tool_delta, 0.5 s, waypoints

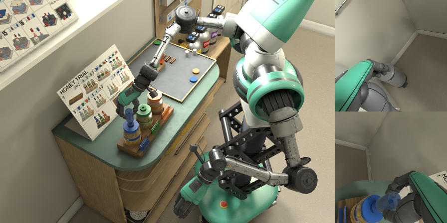R -173 1059 934, -1 100 -1, -92 -1 -38, 26, tips 13 26 124, 24 66 125, 9 68 125, -10 43 57, -22 42 51. L 71 1113 550, 1 100 -1, 79 0 61, 96, tips 15 12 123, 21 -106 124, 4 -106 125, -12 -107 122, -28 -104 102. Base. Camera 2083, 0 74 67, 100 1 0

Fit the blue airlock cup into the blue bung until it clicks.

R499500521500500500483t510547475i496474490m497475489r500500499l501499501 L500500500 B500500500
